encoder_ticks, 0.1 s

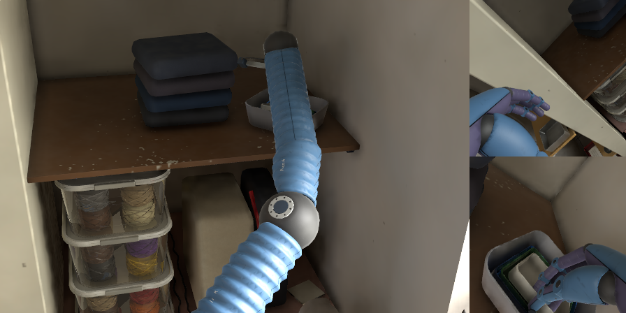R joints -37 132 48 46 100 -75 24, 789 -767 59, 8 2 -100, 83 -55 5, 3, tips 15 32 144, 23 51 143, 7 48 143, -11 46 138. L joints 157 18 -92 80 -63 102 -116, 436 -49 267, 0 0 -100, -100 0 0, 116, tips 15 27 139, 23 -111 142, 6 -111 142, -10 -112 137. Torso joints 442. Camera -666 -278 718, 86 -22 -47, -24 -97 2
1628,3552,2596,2572,3182,1193,2320,3,15,32,144,23,51,143,7,48,143,-11,46,138,3832,2258,1002,2961,1327,3205,730,116,15,27,139,23,-111,142,6,-111,142,-10,-112,137,442

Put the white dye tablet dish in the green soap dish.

1628,3555,2597,2565,3184,1190,2316,3,15,32,144,23,51,142,7,49,142,-11,46,138,3832,2258,1002,2961,1327,3205,730,116,15,27,139,23,-111,142,6,-111,142,-10,-112,137,442
